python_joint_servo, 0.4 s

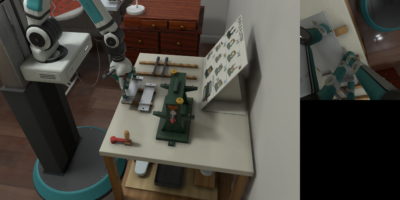R joints 1 8 144 1 24 -105, 386 -4 65, 6 1 -100, -23 97 -1, 88, tips 0 -70 146, 2 -4 149, 2 7 150, -44 65 146, -7 0 150. Torso joints 668. Base. Camera 718 -916 835, -17 72 -67, 98 19 -5
arm.servo_j([0.019, 0.145, 2.522, 0.018, 0.411, -1.839])
arm.gripper.move(0.088)
arm.move_thumb(0.000, -0.070, 0.146)
arm.move_index(0.002, -0.004, 0.149)
arm.move_middle(0.002, 0.007, 0.150)
arm.move_ring(-0.044, 0.065, 0.146)
arm.move_little(-0.007, 0.000, 0.150)
torso.move(0.668)
base.move(0.000, 0.000, 0.000)

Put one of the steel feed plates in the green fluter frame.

arm.servo_j([0.006, 0.000, 2.386, 0.022, 0.556, -1.421])
arm.gripper.move(0.074)
arm.move_thumb(0.000, -0.054, 0.146)
arm.move_index(-0.019, 0.006, 0.135)
arm.move_middle(-0.010, -0.014, 0.135)
arm.move_ring(-0.033, 0.043, 0.149)
arm.move_little(0.019, 0.006, 0.135)
